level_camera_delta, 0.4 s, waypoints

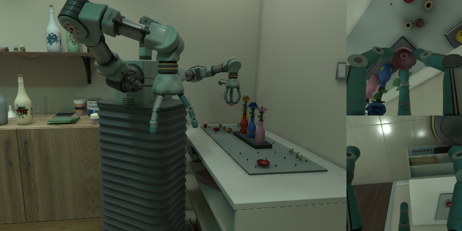R -16 171 773, 0 100 0, 47 0 88, 142, tips 0 -82 147, 71 41 147, -71 41 147. L 379 225 1685, 0 100 1, 10 -1 99, 38, tips 0 27 146, 24 -14 146, -23 -13 147. Base. Camera 451, 0 19 98, 100 -1 0

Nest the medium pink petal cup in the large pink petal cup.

R500500500500500500500 L565429342499511500485t500495498i491504497m509505497 B500500500
